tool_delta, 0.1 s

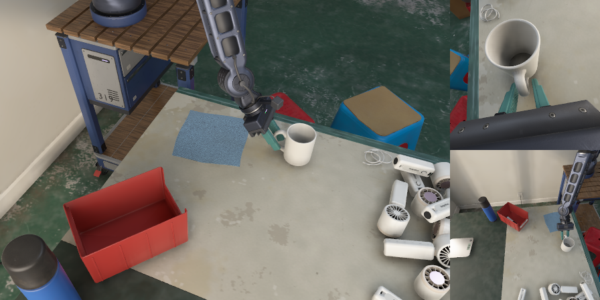R 159 832 803, 55 81 -21, -35 0 -94, 29. Camera 873, 1 73 68, 100 -1 0

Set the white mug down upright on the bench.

R500500500500500500531
